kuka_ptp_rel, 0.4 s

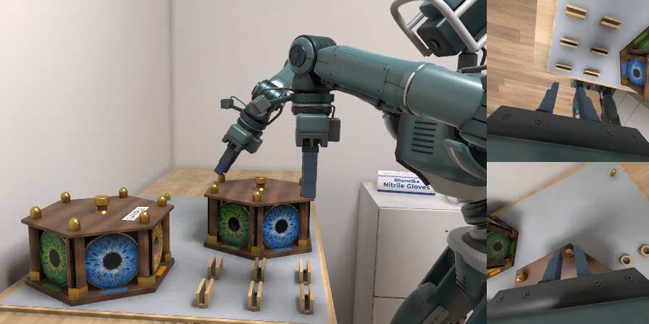R joints 117 18 -117 96 -99 72 97, 555 -89 167, 51 -17 -84, -32 -95 0, 23. L joints 106 66 -86 115 -76 104 -132, 386 288 207, 0 0 -100, -6 -100 0, 36. Torso joints 364. Base. Camera 467 1045 373, 3 -99 -17, -100 -4 1

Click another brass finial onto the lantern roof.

R: PTP_REL {A1 -4.63, A2 0.38, A3 6.40, A4 -14.36, A5 18.54, A6 6.17, A7 -18.61}
R: GRIP(0.0)
L: PTP_REL {A1 0.03, A2 0.10, A3 0.03, A4 0.11, A5 0.02, A6 0.00, A7 0.01}
